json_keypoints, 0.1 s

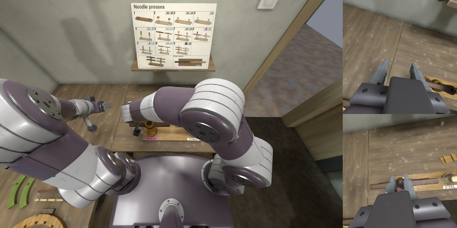R 357 136 253, 58 2 -81, 6 -100 1, 23. L 373 358 276, 65 6 -76, 9 -100 0, 60. Base. Head 0 57. Camera 11 2 759, 55 0 -84, 0 -100 0
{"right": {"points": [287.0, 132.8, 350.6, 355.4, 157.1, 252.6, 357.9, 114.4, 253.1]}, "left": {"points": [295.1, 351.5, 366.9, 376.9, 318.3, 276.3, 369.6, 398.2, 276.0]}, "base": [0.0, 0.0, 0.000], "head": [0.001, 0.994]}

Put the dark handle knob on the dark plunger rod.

{"right": {"points": [285.3, 131.7, 349.2, 354.0, 151.1, 251.4, 355.9, 118.2, 251.7]}, "left": {"points": [295.0, 351.5, 367.0, 376.8, 318.4, 276.3, 369.5, 398.2, 276.0]}, "base": [-0.1, 0.0, 0.000], "head": [-0.001, 0.993]}
